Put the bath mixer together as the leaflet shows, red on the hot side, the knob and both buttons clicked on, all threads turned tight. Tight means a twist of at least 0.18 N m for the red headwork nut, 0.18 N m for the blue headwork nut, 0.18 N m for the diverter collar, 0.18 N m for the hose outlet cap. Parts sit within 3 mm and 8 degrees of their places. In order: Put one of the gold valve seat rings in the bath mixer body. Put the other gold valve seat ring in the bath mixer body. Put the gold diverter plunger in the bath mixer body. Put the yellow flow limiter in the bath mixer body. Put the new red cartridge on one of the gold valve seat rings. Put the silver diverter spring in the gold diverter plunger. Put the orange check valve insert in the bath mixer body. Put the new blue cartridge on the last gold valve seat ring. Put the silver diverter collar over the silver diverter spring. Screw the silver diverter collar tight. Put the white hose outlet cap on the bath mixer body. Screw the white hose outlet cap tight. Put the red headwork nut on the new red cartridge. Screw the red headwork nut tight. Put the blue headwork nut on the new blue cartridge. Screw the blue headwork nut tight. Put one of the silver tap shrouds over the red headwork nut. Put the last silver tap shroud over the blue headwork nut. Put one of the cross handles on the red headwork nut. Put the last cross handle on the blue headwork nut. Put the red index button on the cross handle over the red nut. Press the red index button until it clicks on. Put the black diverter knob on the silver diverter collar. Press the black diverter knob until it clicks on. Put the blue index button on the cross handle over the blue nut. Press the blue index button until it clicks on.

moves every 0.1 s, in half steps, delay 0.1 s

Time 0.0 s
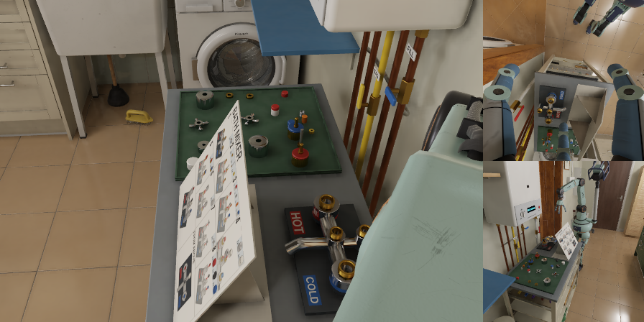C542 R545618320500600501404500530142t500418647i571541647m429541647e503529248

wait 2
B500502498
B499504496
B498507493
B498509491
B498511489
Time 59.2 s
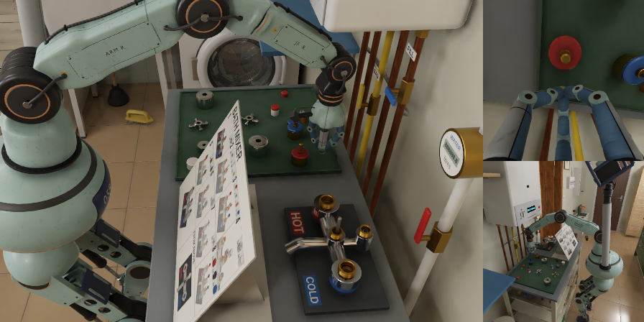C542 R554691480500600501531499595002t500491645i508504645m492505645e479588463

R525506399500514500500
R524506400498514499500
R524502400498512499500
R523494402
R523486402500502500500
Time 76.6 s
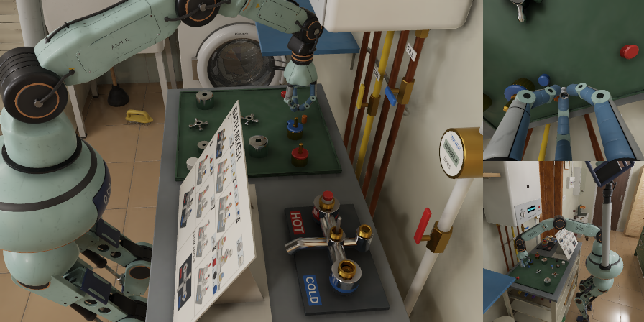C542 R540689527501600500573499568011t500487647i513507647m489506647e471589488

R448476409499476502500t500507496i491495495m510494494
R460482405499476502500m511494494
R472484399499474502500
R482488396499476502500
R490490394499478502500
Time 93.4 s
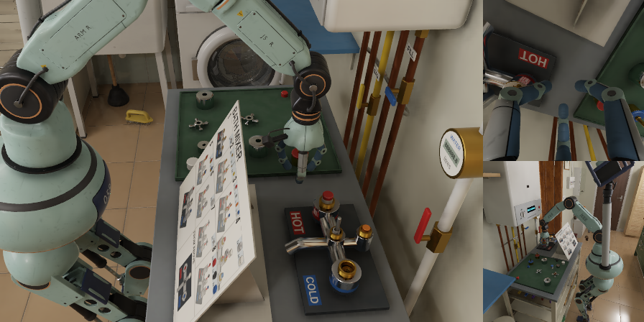C542 R532677447500600500508500600043t500471646i525515647m474515646e465560448

R470514601
R465514602
R459512600
R450512594
R440514588
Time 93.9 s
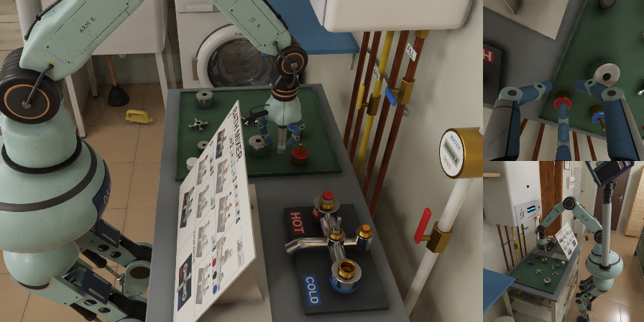C542 R523681475500600500506500600043t500471646i525515647m474515646e462559460

R430514578
R417512569
R411512556
R406512545
R406512535
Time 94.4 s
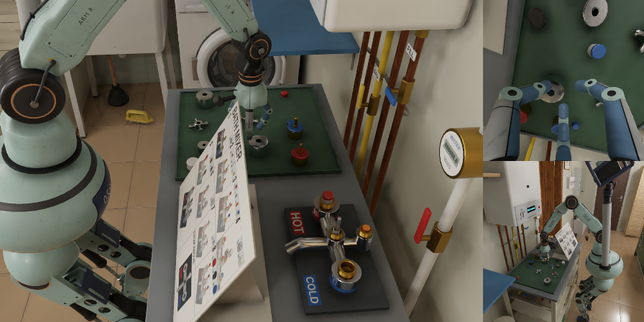C542 R503685496500600500506500600043t500471646i525515647m474515646e455555471

R418510524500498500500
R438508516
R466504508
hold
hold
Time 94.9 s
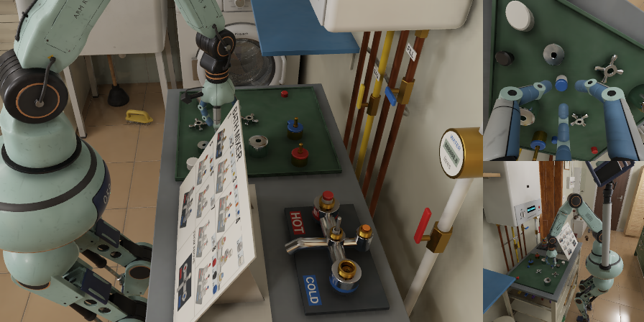C542 R484687502501600500506500600043t500471646i525515647m474515646e448551475

hold
R501518496t500504500i496498500m504498500
R501534491
R503534492t500504500i496497500m504498500
R502524497t500504500i495497500m504498500
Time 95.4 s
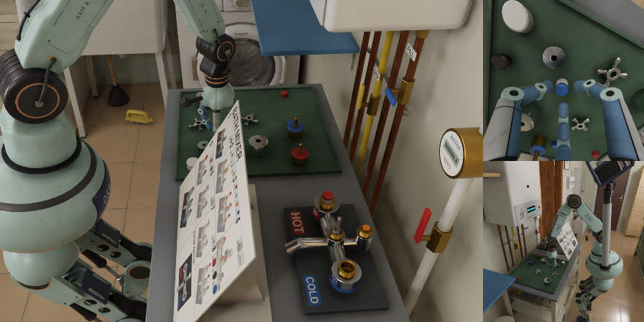C542 R484691501500600500506500600037t500473646i523513647m477514646e451553475

R500514500t500504500m504498500
Rt500504500i495498500m504498500
R500502500t500504500i495498500m504497500
Rt500504500i495497500m504497500
Rt500504501i495497500m504497500
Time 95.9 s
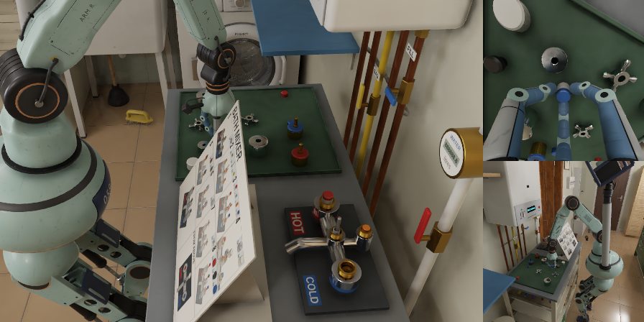C542 R484695501500600500506500600023t500480646i516510647m483510647e453555477

Rt500502501i499499500m500500499
R500496500t500503499i494497497m505497498
R503480499t500506496i490494494m510495495
R512462496t500509494i487492492m514493493
R540450488499502502500t500509495m513493494
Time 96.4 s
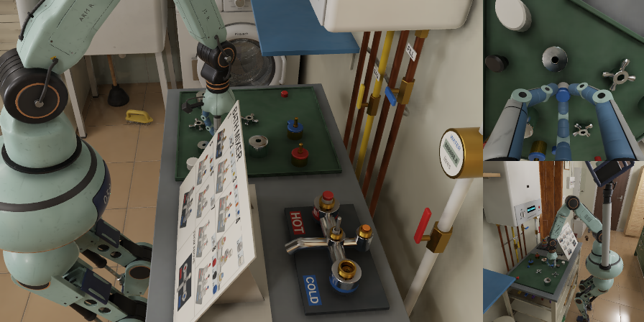C542 R485692500500600500506500600019t500482646i514508647m484509646e451553475

R568450478499506502500m512494494
R587462468500506500500i488494494
R597472457500506500500
R595482446500508500500
R589488437500508500500
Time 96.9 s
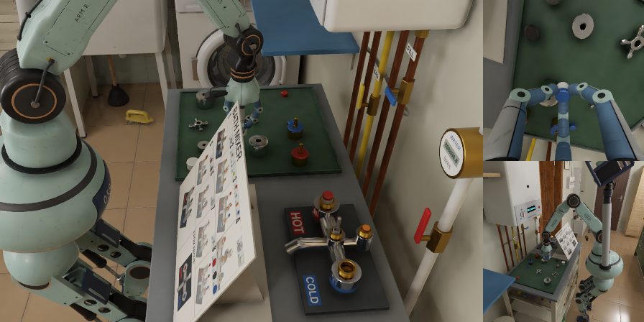C542 R505681492499600500511500599019t500482646i514508646m484509646e455554467

R581492427500510500500
R574492420498510499500
R564492413499510497500
R553492405499510497500
R543490401500510500500
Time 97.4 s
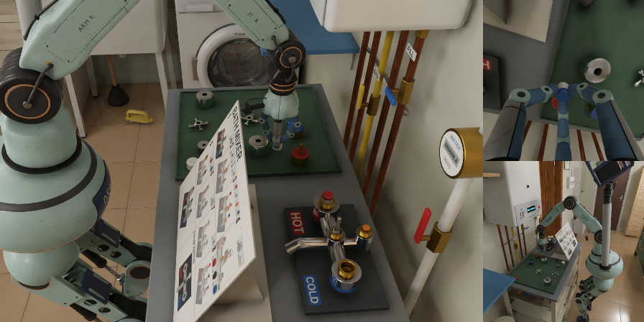C542 R525679470499600501520500598019t500482646i514508646m484509646e462559457

R535490398500510500500
R529492394498510499500
R521490391498510499500
R517484393498510499500
R513480395498510499500
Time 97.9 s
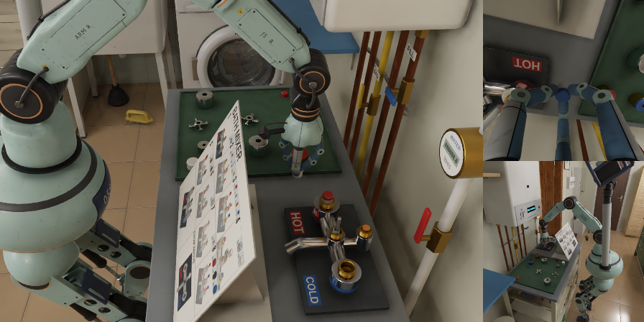C542 R533676442500600501529499596019t500482646i514508646m484509646e465561443

R510478396500510500500
R512478394500510500500
R514478391498510499500
R514480394497510501500
R520484395499508502500
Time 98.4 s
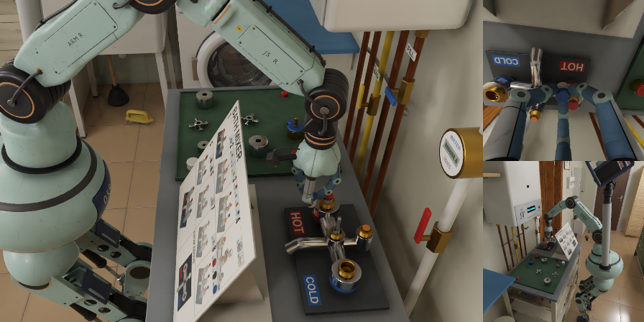C542 R536670415500600501537499593019t500482646i514508646m484509646e465562433

R527490397500508500500
R535500398500508500500
R543506406498506499500
R542508427498504499500
R536506447498504499500
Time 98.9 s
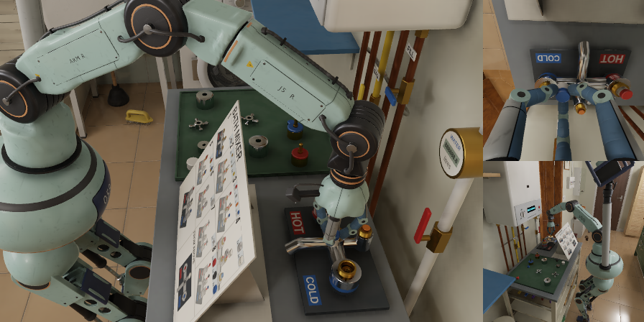C542 R544668388499600501543500590019t500482646i514508646m484509646e470575419

R522504471
hold
hold
hold
R504514501
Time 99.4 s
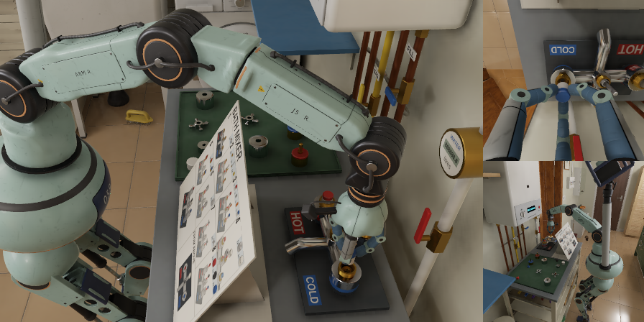C542 R549669381500600500545500589019t500482646i514508646m484509646e473584415

R506528502
R504532501
R502528501
R500524500499500497500
R500518500
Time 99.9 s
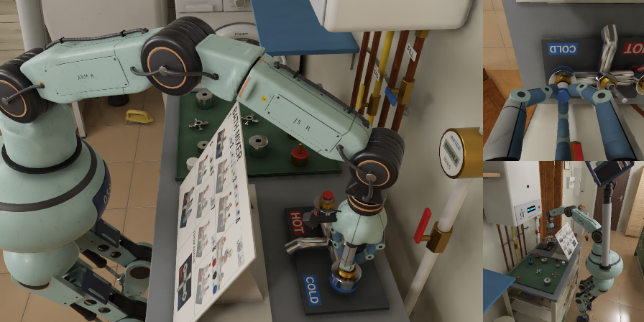C542 R550675381500600500545500589019t500482646i514508646m484509646e475588415

R500508500500500500500
hold
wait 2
Rt500504498i494496497m506497497
Rt500501500i499500500m501500500
Rt500498500i502501500m498501500
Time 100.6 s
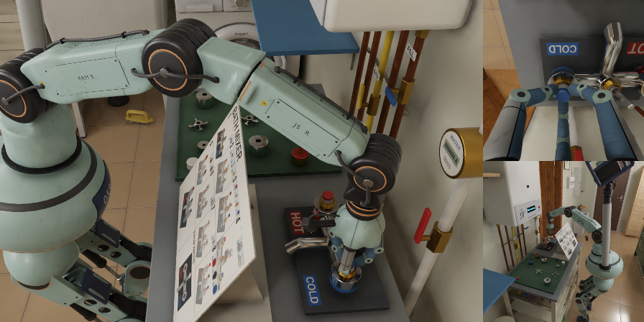C542 R550678381500600500545500589019t500482646i514508646m484509646e475588414

Rt500496500i503502500m497502500
Rt500489500i511506500m491505500
Rt500484501i516509500m486508500
Rt500488501i512507500m489507500
Rt500494500
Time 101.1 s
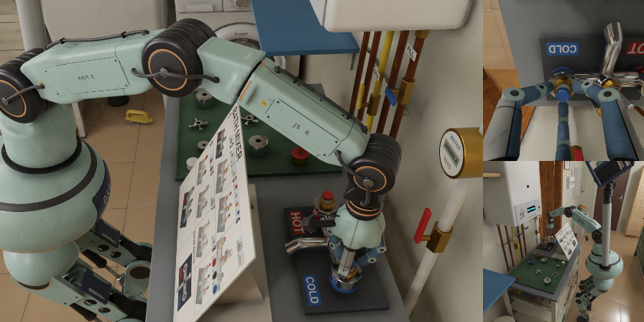C542 R550678381500600500545500589041t500471646i524514647m475514647e475588414

hold
hold
R496488509
R488468525
R479452549
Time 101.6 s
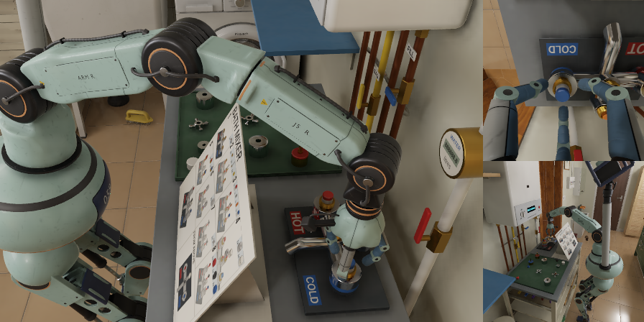C542 R550676382500600500545500589055t500465646i530518647m469518646e474584416

R471450575
R470458593
R472470602
R472490605
R475512604
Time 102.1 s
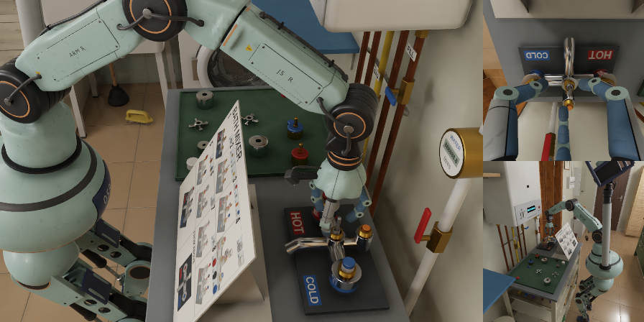C542 R543666402501600500545500589055t500465646i531518647m469518646e468568427

R478526604
R479530602
R477532601
R477536601
R475534601
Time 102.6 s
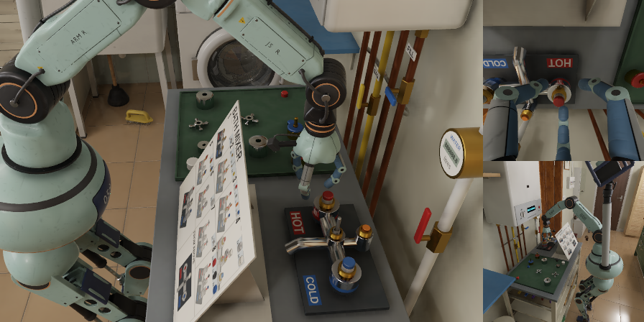C542 R537672430501600500545500589055t500465646i531518647m469518646e465561440

R473526603
R469518602
R463516603
R457514599500496500500
R450516599500492500500
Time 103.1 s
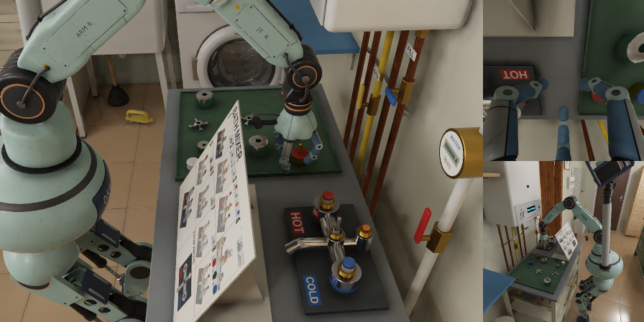C542 R529679458501600500545500589055t500465646i531518647m469518646e464560452

R441514593502482501500
R435514584502470501500
R424514576502458501500
R414514565502452501500
R407514551502452501500
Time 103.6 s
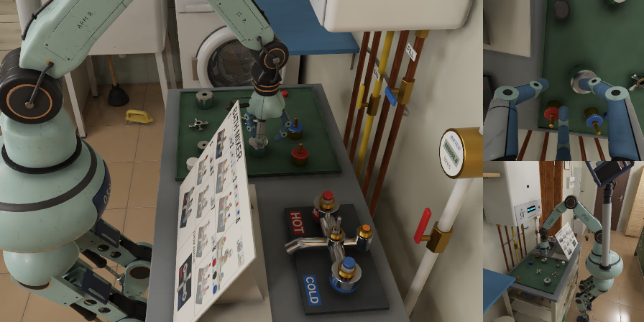C542 R512683482500600500524500597055t500465646i531518647m469518646e458555464

R401514539500452500500
R395514526500456500500
R393514514502462501500
R403514507501472503500
R422510500
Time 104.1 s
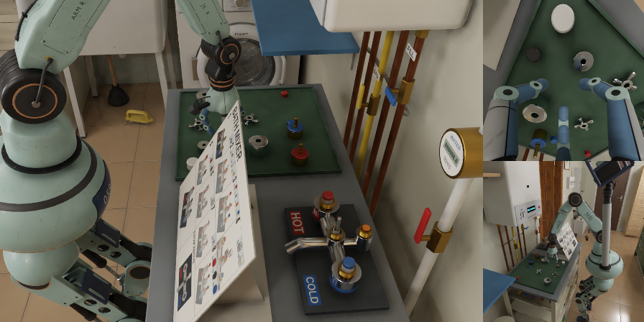C542 R485687492501600500482500598055t500465646i531518647m469518646e449549470

R449506497
R478502497
hold
hold
R501522498t500504500i495497500m504498500
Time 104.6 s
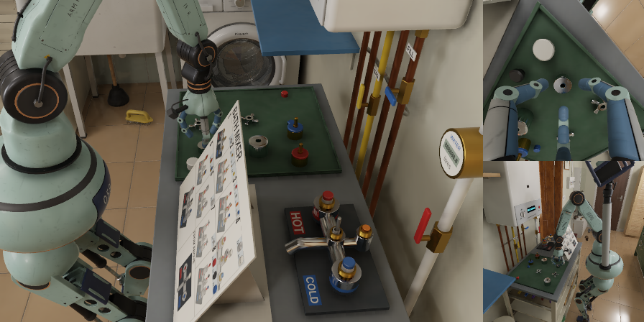C542 R473689492500600500477500597055t500465646i531518647m469518646e445547471

R499540497
R499540497t500504500i495497500m504498500
R500530500t500504500i495497500m504498500
R500518500t500504500i495497500m504498500
Rt500504500i495497500m504497500
